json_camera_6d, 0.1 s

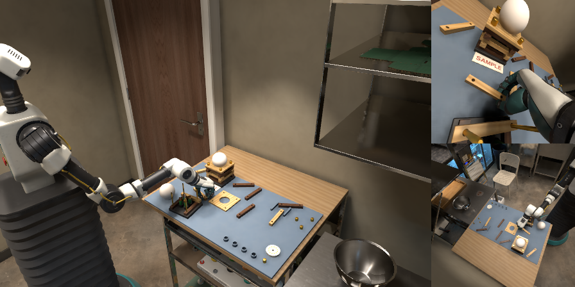R -50 252 1529, 5 87 49, 84 -30 46, 13, tips 15 31 125, 24 59 125, 6 60 126, -10 40 66, -21 40 59. Base. Camera 983, -5 -87 -48
{"arm": {"position": [-0.050, 0.252, 1.529], "rotation": [-0.545, -0.385, 0.745, 0.837, -0.302, 0.457], "gripper": 0.013, "thumb": [0.015, 0.031, 0.125], "index": [0.024, 0.059, 0.125], "middle": [0.006, 0.060, 0.126], "ring": [-0.010, 0.040, 0.066], "little": [-0.021, 0.040, 0.059]}, "base": [0.000, 0.000, 0.000]}

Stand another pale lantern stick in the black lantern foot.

{"arm": {"position": [-0.051, 0.250, 1.528], "rotation": [-0.545, -0.385, 0.745, 0.837, -0.302, 0.457], "gripper": 0.000, "thumb": [0.016, 0.044, 0.121], "index": [0.023, 0.054, 0.124], "middle": [0.006, 0.057, 0.124], "ring": [-0.010, 0.040, 0.063], "little": [-0.021, 0.040, 0.056]}, "base": [0.000, 0.000, -0.001]}
